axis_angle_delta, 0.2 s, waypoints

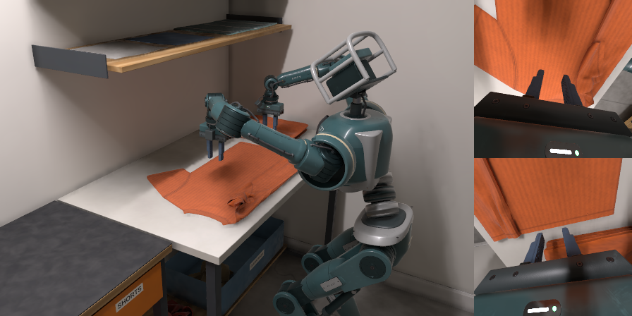R 487 -299 909, -1 -1 -100, 100 0 -1, 36. L 488 157 936, 0 0 -100, -100 0 0, 36. Base. Camera -365 1486 1595, 46 -80 -39, -87 -50 1

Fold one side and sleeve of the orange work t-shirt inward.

right position: 0.0 0.0 0.0
left position: -1.6 0.5 -0.1; gripper: 4.6
base: 0.0 0.0 0.0
